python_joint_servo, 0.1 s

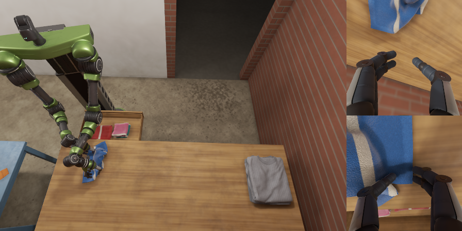R joints -22 3 100 30 -76 123, 486 -8 799, 9 -2 -100, -22 -97 0, 34, tips 0 -26 145, 12 25 147, -12 25 147. L joints -19 38 70 -39 -107 -69, 706 78 931, 30 -6 -95, -12 99 -10, 34, tips 0 26 146, 12 -25 146, -12 -25 147. Torso joints 614. Base. Camera 1040 579 2293, -45 10 -89, 20 98 0
right.servo_j([-0.384, 0.045, 1.751, 0.525, -1.322, 2.140])
right.gripper.move(0.034)
right.move_thumb(0.000, -0.026, 0.145)
right.move_index(0.012, 0.025, 0.147)
right.move_middle(-0.012, 0.025, 0.147)
left.servo_j([-0.340, 0.661, 1.220, -0.689, -1.861, -1.201])
left.gripper.move(0.034)
left.move_thumb(0.000, 0.026, 0.146)
left.move_index(0.012, -0.025, 0.146)
left.move_middle(-0.012, -0.025, 0.147)
torso.move(0.614)
base.move(0.000, 0.000, 0.000)

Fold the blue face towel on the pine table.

right.servo_j([-0.382, 0.044, 1.744, 0.527, -1.317, 2.134])
right.move_thumb(0.000, -0.027, 0.145)
left.move_index(0.012, -0.026, 0.147)
